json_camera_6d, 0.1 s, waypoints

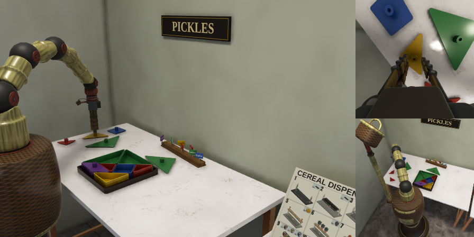R -505 58 2099, 1 95 31, 26 30 -92, 40. Base. Camera 757, -1 -95 -31
{"arm": {"position": [-0.505, 0.058, 2.099], "rotation": [0.967, -0.092, 0.239, 0.256, 0.297, -0.920], "gripper": 0.040}, "base": [0.000, 0.000, 0.000]}

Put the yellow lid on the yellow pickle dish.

{"arm": {"position": [-0.505, 0.072, 2.105], "rotation": [0.969, -0.087, 0.232, 0.247, 0.298, -0.922], "gripper": 0.028}, "base": [0.001, 0.000, 0.000]}
